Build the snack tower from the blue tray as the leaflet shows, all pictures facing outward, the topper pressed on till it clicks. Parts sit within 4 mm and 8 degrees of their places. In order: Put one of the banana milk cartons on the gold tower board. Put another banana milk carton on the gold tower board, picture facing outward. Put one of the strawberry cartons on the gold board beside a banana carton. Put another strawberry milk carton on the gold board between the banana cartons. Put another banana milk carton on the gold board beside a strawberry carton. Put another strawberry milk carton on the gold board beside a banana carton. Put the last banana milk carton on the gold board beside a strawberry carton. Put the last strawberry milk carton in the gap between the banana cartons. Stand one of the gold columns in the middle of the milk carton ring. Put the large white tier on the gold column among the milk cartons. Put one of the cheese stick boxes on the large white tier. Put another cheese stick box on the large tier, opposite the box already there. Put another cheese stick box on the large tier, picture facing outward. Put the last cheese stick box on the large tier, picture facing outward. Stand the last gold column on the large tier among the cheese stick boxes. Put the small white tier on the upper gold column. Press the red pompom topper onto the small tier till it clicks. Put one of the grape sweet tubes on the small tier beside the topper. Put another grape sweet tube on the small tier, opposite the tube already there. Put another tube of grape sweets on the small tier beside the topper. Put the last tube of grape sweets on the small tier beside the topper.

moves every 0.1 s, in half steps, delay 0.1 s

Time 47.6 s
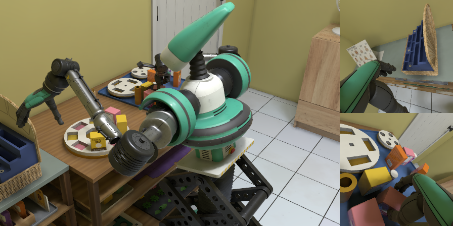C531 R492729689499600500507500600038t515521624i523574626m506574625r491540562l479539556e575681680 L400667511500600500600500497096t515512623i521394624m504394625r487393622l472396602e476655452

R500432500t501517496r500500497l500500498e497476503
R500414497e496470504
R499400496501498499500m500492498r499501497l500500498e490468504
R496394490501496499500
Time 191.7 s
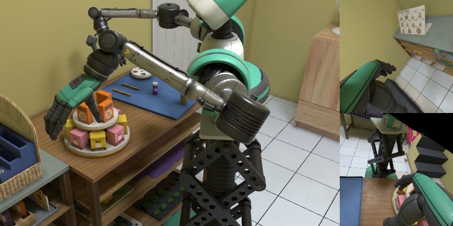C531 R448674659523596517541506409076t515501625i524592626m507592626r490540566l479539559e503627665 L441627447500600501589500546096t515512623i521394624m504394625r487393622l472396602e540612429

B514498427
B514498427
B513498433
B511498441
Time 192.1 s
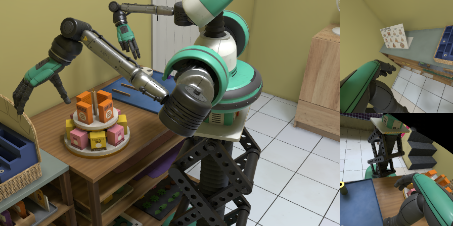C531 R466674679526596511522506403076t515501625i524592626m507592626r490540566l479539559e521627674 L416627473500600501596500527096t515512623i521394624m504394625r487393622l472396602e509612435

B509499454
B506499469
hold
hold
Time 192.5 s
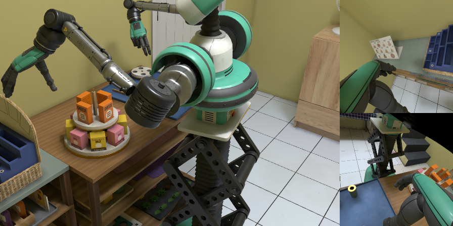C531 R478675690527596508510505401076t515501625i524592626m507592626r490540566l479539559e534627678 L404627491500600500599500515096t515512623i521394624m504394625r488393622l472396602e490612443

hold
R501498499
hold
hold
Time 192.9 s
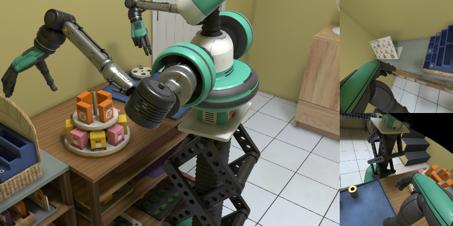C531 R478674689527596508510506401076t515501625i524592626m507592626r490540566l479539559e534627678 L404627490500600501599500515096t515512623i521394624m504394625r487393622l472396602e489612443

hold
hold
hold
R500502500 L500502500
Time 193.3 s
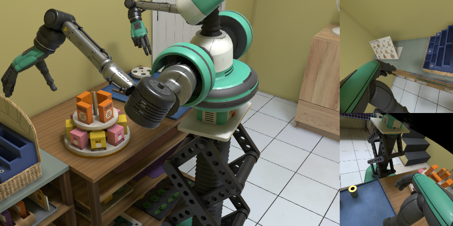C531 R478674689527596508510506401076t515501625i524592626m507592626r490540566l479539559e534627678 L404627491500600501599500515096t515512623i521394624m504394625r487393622l472396602e489612443

R500514500e500512503 L499512501e501508501
R500528500e501528504 L499526501e501520501
R500542500e501542507 L499542501e504528502
R499546501e501544507 L499546501500500500500e508528503
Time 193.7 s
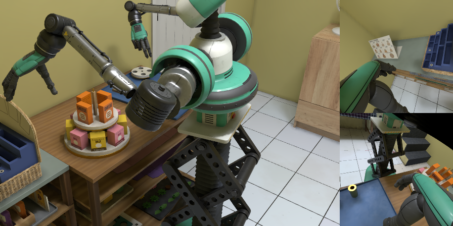C531 R478678689527596508510506401076t515501625i524592626m507592626r490540566l479539559e534630678 L404631491500600501599500515096t515512623i521394624m504394625r487393622l472396602e490613443

R500548500499500499500e500548508 L500548500e507532504
R500542500e501548510 L500542500e503538506
R500542500e504550510 L499542501e503540506
R500544500e504550510 L500544500e503540506
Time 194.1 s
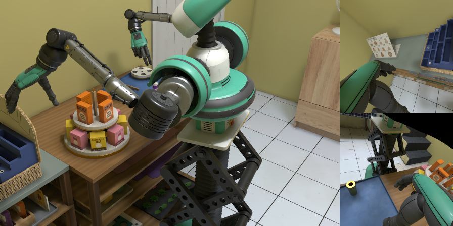C531 R478688689527596508511505401076t515501625i524592626m507592626r490540566l479539559e534640680 L404641491500600500599500515096t515512623i521394624m504394625r487393622l472396602e491620444

R500544500e504548510 L500544500499500499500e504538504
R500542500e503548511 L500542500e503536506
R500542500e503550511 L500544500e506538506
R501542501e503550511 L500542500e506542506
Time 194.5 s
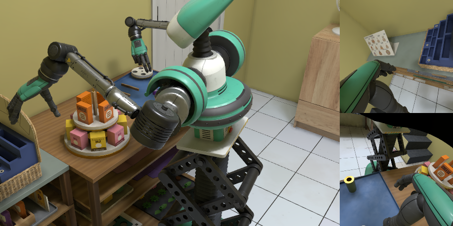C531 R478698689527596508511505401076t515501625i524592626m507592626r490540566l479539559e535650682 L404650491501600500599499515096t515512623i521394624m504394625r487393622l472396602e492628445

R501540501e503550511 L500540500e506542506
R500542500e503550511 L500540500e506542506
R500540500e503550511 L501542499e507542507
R500542500e504550513 L501542499e507544507
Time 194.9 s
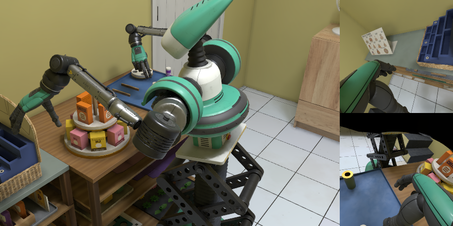C531 R478707689527596508511505401076t515501625i524592626m507592626r490540566l479539559e536660685 L403659491501600500599499515096t515512623i521394624m504394625r487393622l472396602e493636446

R501538499e505550511 L501540499e507546507
R501530499e505546511 L501532499501500501500e505544509
R501516499e505534509 L503518497e506536506
R501504499501500501500e503516506 L504504499
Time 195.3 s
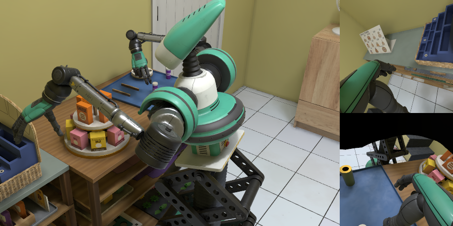C531 R478714689527596508511505401076t515501625i524592626m507592626r490540566l479539559e537670687 L404667491500600500599500515096t515512623i521394624m504394625r487393622l472396602e494645448

hold
hold
hold
hold
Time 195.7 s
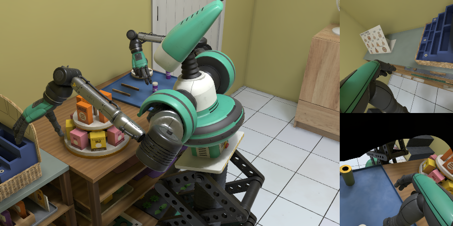C531 R478714689526596509511506401076t515501625i524592626m507592626r490540566l479539559e538672688 L404666490500600500599500515096t515512623i521394624m504394625r487393622l472396602e495648448

R516504499499510501500t500501500i500498500m500498500
R534504498497518506500t500507500i500493500m500492500 L500502500
R551504496498526510500t500510500i500489500m500489500
R558504494498530510500t500510500i500489500m500488500
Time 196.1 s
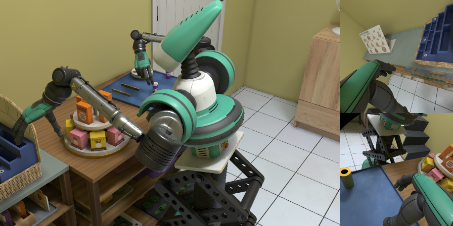C531 R482714689525597506502505400068t515504625i524588626m507588626r490540566l479539559e543673688 L404667491500600500599500515096t515512623i521394624m504394625r487393622l472396602e494648448

R565504493498532510500t500509500i500496500m500495500
R567504492497534511500t500502500i500496500m500496500
R567504492500536511500t500502500
R567504492501536513500t500499500i500499500m500498499
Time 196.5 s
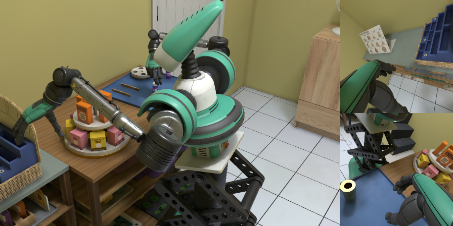C531 R495715687517598500479504402051t515513625i524580626m507579626r490540566l479539559e564673688 L404667491500600500599500515096t515512623i521394624m504394625r487393622l472396602e495648448

R567504492501534513500t500505499i500497499m500497498r500500499l500500499
R567502492501534513500t500501500i500499500m500500499r499500500l501500500
R567504492503534511500t500503500i500498500m500499500
R568504490503534511500t499500500i500501500m500501501r500500501l500500501e591498436
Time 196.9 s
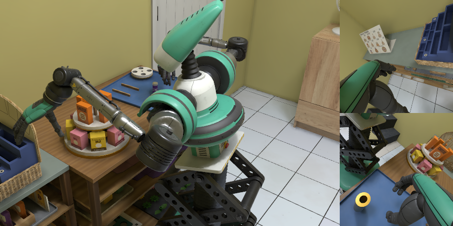C531 R508716686508600498455502411047t515515624i524577625m507577625r490540566l479539559e586670680 L404667491500600500599500515096t515512623i521394624m504394625r487393622l472396602e495648448

R564504492503534509500t500501500e584500431
R558504492503530509500m500501500
R547512494503524506500
R534518495503518506500
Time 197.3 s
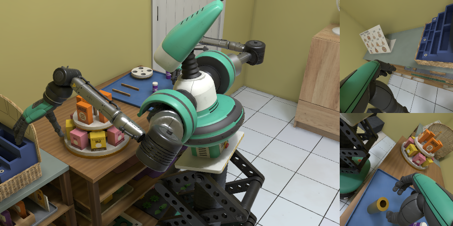C531 R521717684501600499436500423046t515516625i524578625m507577625r490540566l478539560e603669666 L404667490500600500599500515096t515512623i521394624m504394625r487393622l472396602e495648448

R518514496
hold
R500500500500500500500
hold
R500502500
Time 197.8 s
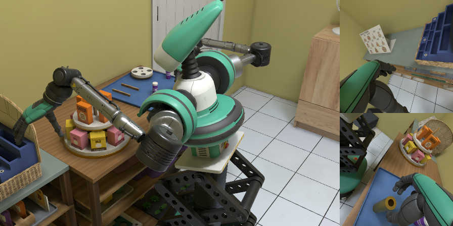C531 R524720684499600500431500427047t515516625i524578625m507578625r490540566l478539560e609669660 L404667491500600500599500515096t515512623i521394624m504394625r487393622l472396602e495648448

R501518501
R500536503
R500540503
R500534500
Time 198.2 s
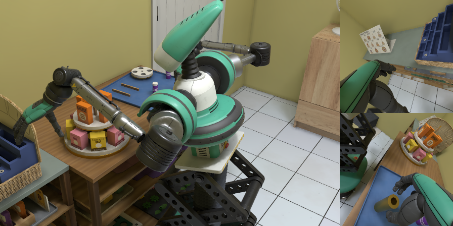C531 R524724684499600500431500427047t515516625i524578625m507578625r490540566l478539560e608669660 L404667490500600500599500515096t515512623i521394624m504394625r487393622l472396602e495648448

R500520500
R500508500
hold
Rt500503500i500498500m500498500
Rt500509500i500492500m500492500
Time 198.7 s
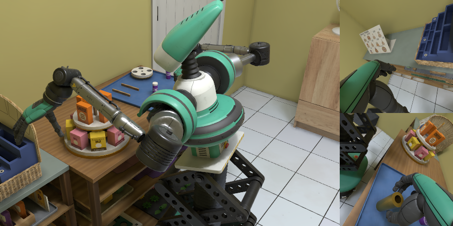C531 R524728684499600500431500427047t515516625i524578625m507578625r490540566l478539560e608669661 L404667490500600500599500515096t515512623i521394624m504394625r487393622l472396602e495648448

Rt500512500i500488500m500488500
Rt500511500i500488500m500488500
Rt500503499i500499500m500499500r500500499
Rt501508498i499499499m500499499r500500498l501500498
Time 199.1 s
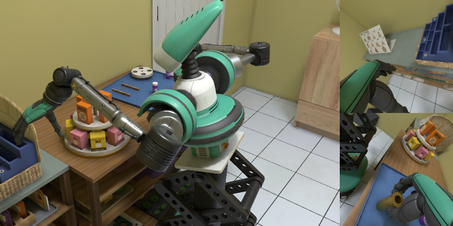C531 R524728684499600500431500427028t515525625i524568626m507568626r490540566l478539560e608669660 L404667491500600500599500515096t515512623i521394624m504394625r487393622l472396602e495648448

Rt501513496i499497498m499497497r500500497
Ri499495499m499495498r500500497l501500497
R500496500i499493499m500494498r500500497l501500497
R500480500t501510498r500500497
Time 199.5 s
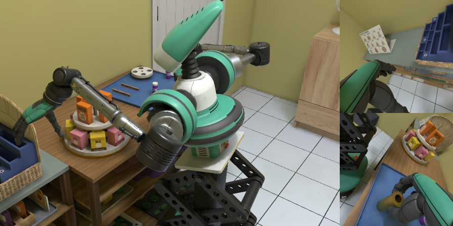C531 R524728684499600500431500427026t515528624i524569625m506569625r490540564l479539558e608669660 L404667491500600500599500515096t515512623i521394624m504394625r487393622l472396602e495648448

R497460497r500500497l500500498
R486442488500502500500r500500497l500500498
R472432477500506500500
R453432462500508500500r500501497l500501498e488504514
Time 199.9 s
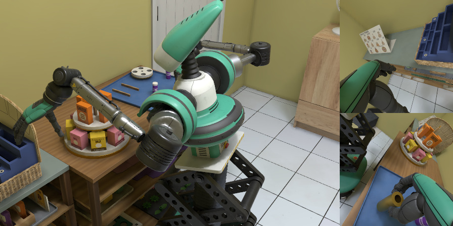C531 R523721683499600501431500428026t515527624i523568625m506568625r490540560l479539555e608668660 L404667491500600500599500515096t515512623i521394624m504394625r487393622l472396602e495648448

R436436450500512500500e482506522
R427442443500512500500
R424446440500514500500r499501498l500501498
R424450440499514501500
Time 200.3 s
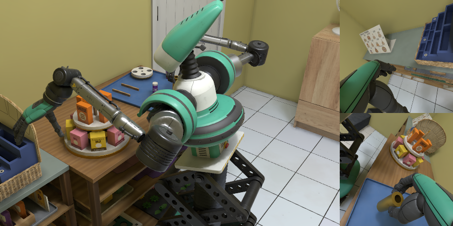C531 R511707674499600501426500433026t515527624i523568625m506568625r490541558l479540553e605669664 L404667491500600500599500515096t515512623i521394624m504394625r487393622l472396602e495648448

R424452440499514501500
R422454439499514501500r500502499l500501500
R421456437499514501500
R420458438499514501500
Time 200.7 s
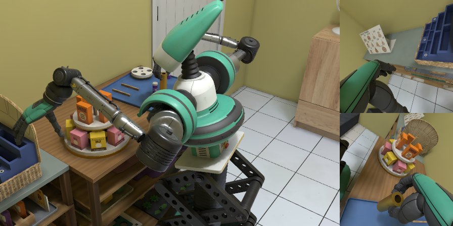C531 R496697661500600501420500440026t515527624i523568625m507568625r490542556l478541551e594668674 L404667491500600500599500515096t515512623i521394624m504394625r487393622l472396602e495648448

R421458437500514500500
R420458436500516500500
R420458436500516503500
R421458437500514503500e383488528
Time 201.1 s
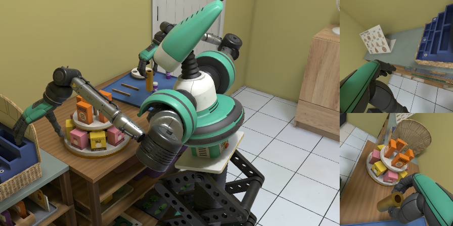C531 R479689648500600501414500449026t515527624i523568625m507568625r490543556l478542551e574669685 L404667491500600500599500515096t515512623i521394624m504394625r487393622l472396602e495648448

R421458437501514501500
R420458438500514500500
R421460437499514501500
R420456438500516503500
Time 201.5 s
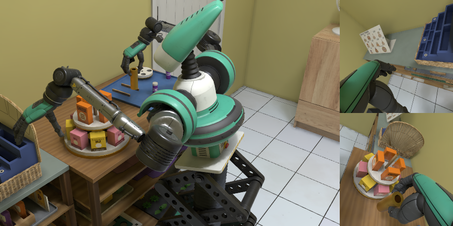C531 R463680634500600501409500458026t515527624i523568625m507568625r490543556l478542551e548666689 L404667491500600500599500515096t515512623i521394624m504394625r487393622l472396602e495648448

R422456439501516501500e392458473
R422454439500514500500e400454465
R422452439499514501500e406456457
R424448440500514503500e412454448
